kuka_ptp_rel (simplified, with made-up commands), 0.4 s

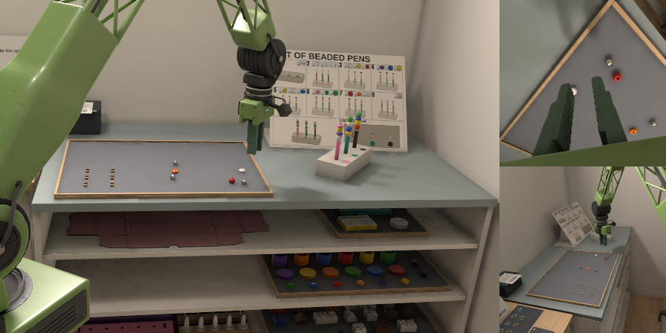R joints 13 35 110 0 35 77, 780 -161 79, 1 0 -100, -100 -1 -1, 24. Torso joints 547. Base. Camera -543 -702 579, 86 36 -35, 41 -91 8

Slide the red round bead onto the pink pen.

PTP_REL {A1 -1.33, A2 0.17, A3 7.53, A4 -0.05, A5 -7.70, A6 1.39}
